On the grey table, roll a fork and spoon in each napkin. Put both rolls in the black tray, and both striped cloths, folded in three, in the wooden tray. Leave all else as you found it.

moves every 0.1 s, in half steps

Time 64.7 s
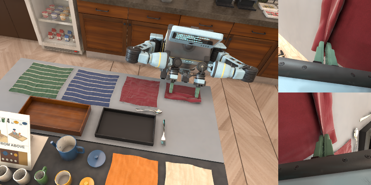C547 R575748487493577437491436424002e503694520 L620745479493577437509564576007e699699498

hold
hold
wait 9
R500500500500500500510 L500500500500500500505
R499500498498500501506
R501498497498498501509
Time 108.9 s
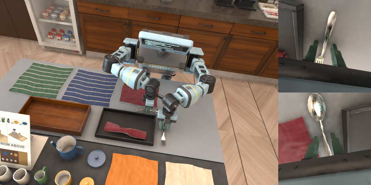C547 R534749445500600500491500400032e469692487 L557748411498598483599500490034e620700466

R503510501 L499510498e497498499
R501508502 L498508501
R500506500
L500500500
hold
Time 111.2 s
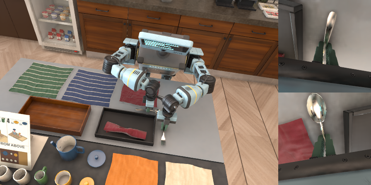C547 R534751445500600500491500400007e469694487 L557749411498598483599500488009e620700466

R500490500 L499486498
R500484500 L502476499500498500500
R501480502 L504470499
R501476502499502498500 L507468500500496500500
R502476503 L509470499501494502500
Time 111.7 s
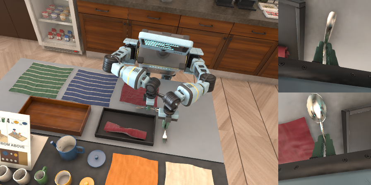C547 R534746446500600499491500400007e469692488 L558742411498598483600500491009e620697467

R503480505 L512472499501488502500
R505482504e508486502 L517476500501482502500
R508482504500502500500e511482502 L524480503502480503500
R510484508 L528480505502480503500
R512486511 L533482509501480502500
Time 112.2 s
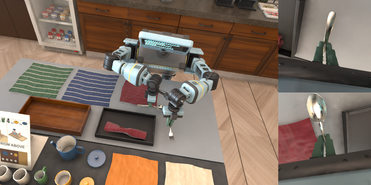C547 R536741447500600499490499401007e470688489 L564736412498599484600503508009e624694468

R512488511 L536486510501480502500
R512490511 L537488508502482503500e537488508
R512492511503502501500 L537492508502484503500
R510496508 L529496507501488502500
R506498505500500500500 L518498505500494500500
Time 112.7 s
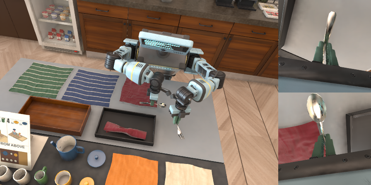C547 R539739450500600500489500401007e472686489 L573734414499599485597505522009e633692469

L507500503500498500500
hold
L500500500
hold
hold
B496496500
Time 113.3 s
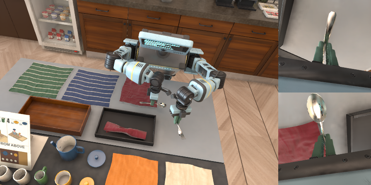C547 R539739450500600500489500401007e472686489 L573734414499599485597505523009e634692469

B490489500
B483482500
B476476500
B471471500
B469469500
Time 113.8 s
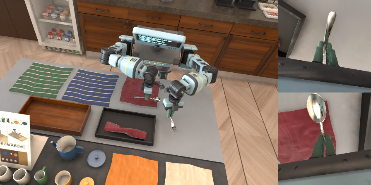C547 R529739464500600500489500401007e463686500 L563734428498599485597505523009e625692481

R500500500 B469468500
B470469501
B472471501
B476476500
B482482500
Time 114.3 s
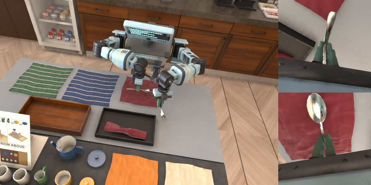C547 R515739481500600500489500401007e449686518 L549733445499599485597505523009e611692499

B489488500
hold
hold
hold
hold
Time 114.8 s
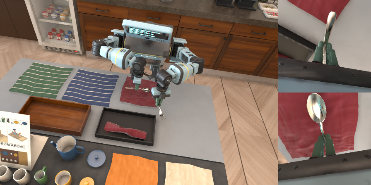C547 R514739482500600500489500401007e446686521 L548734446499599485597505523009e608692502

hold
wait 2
R500502500
R500506500
R501514502
R503518501
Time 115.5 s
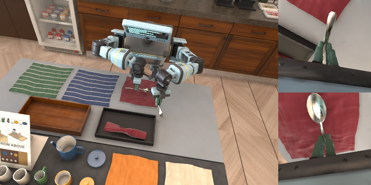C547 R514741483500600500489500401007e446687521 L547734447499599485597505523009e608692502

R503522501
R504524502
R504524502
R503524501
R503522501
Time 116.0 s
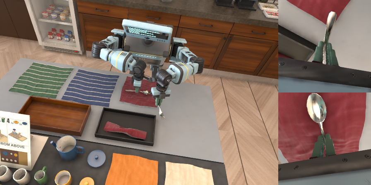C547 R515747483500600500489500401007e446690519 L547734447499599485597505523009e608692502

R503518501
R503514501
R501508502
R500504500
hold
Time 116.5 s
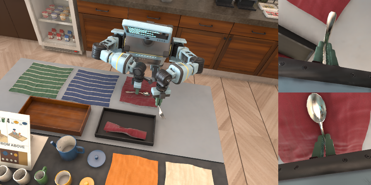C547 R515750483500600500489500401007e446692519 L547734447499599485597505523009e608692502

hold
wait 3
R500500500500502500503
hold
R500500500498500501507
hold
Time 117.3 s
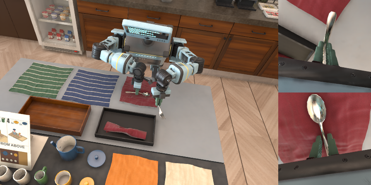C547 R515750483500600500488500401017e446692519 L547734447499599485597505523009e608692502

R500500500501500502509
hold
R500484500500500500506 L500500500501496497500
R497456499 L499500503499490496500
R491442497500500500503 L497498507499482496500
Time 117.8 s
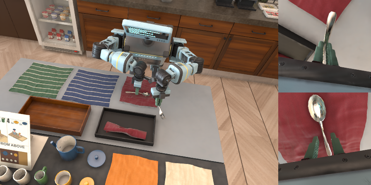C547 R515746483499600500488500401032e447690519 L547734447501599485596503526009e607691502

R483450497 L495498511502478496500
R472466495 L489500515502474496500
R457474491e472484516 L481502522501470497500
R443480488 L477500530500468500500
R435484486 L473498535501468502500
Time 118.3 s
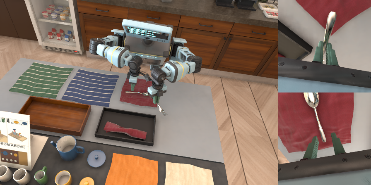C547 R505736481500600500488500401035e441686523 L544734452506599487586501551009e604690502

R432488486 L468500539500468500500e483486504
R432490486 L467500540500466500500e478484503
R435492486 L467500540500466500500e481488504
R443496488 L465500538500468500500
R450500491 L462502540502468499500
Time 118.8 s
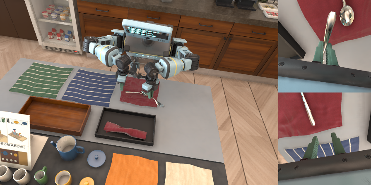C547 R487734477500600500489500401035e430687528 L535734463510599490566501575009e598687503

R452500489 L458504541502468499500
R453500488 L453506544502468499500
R456500492 L451508548502468499500e460492505
R458500492 L451510546500466500500e458490507
R463500492 L455510540500466500500
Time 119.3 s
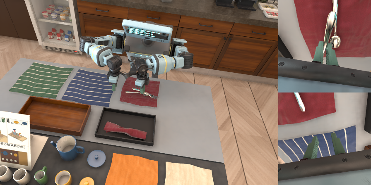C547 R475734474499600500488500401035e423689531 L522736475513599494540500592009e588685504

R470500491 L460510534502468499500
R478500493 L470512528502468499500
R484500494 L479512519500474500500
R489500495 L489512512500486500500
R495500496 L491514508500494500500
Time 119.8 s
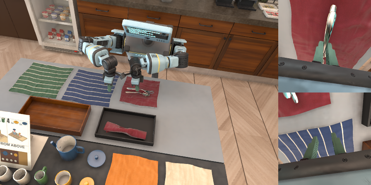C547 R469734472499600500488500401035e421690532 L514739482515599498515499599009e581686504

R497500495 L493516507500496500500
R498500497 L495516506500496500500
R499500498 L498516504500496500500
R499500498 L498514501
L500508500498498501500e497498499
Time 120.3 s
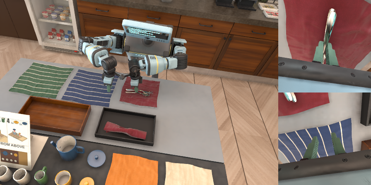C547 R468734472499600500489500401035e421690532 L513744483515599499512499599009e580688503

L500504500e501494502
hold
hold
L500500500
hold
L500502500
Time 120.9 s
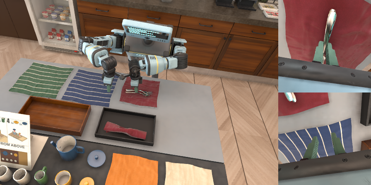C547 R468734472499600500489500401035e421690532 L513744484514599498511500599009e580687504

L500504500
L500506500501500497500
L500506500
L500508500
L500508500
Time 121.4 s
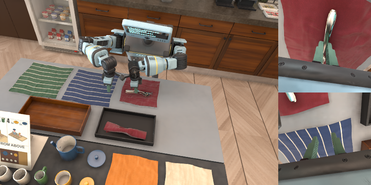C547 R468734472499600500489500401035e421690532 L513746483515599498511500599009e580688503

hold
L500502500
hold
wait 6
L500500500500500500505
hold
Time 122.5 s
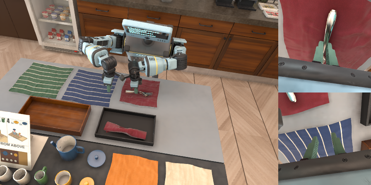C547 R468734472499600500488500401035e421690532 L513747483515599499511500599013e580688503

hold
hold
L500500500500500500507
hold
hold
hold
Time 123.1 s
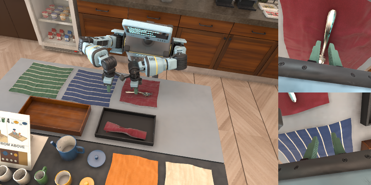C547 R468734472499600500489500401035e421690532 L513747483515599499511500599021e580688503

L500490500498500501506
L502474499499500503500
R503500501499500498500 L503460498502500506505
R506502498 L504452495500500507500
R511502495 L509460489500500507500e516480506
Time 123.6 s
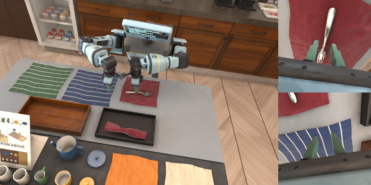C547 R469734472500600500488500401035e421690532 L514739483511599498511500599032e582686504

R518504495 L518478480
R524506493 L529492471501500504500
R530506491e521494488 L536496461501500504500
R538508491e526494485 L540498456501500504500
R540508492e528498484 L543500456501500504500
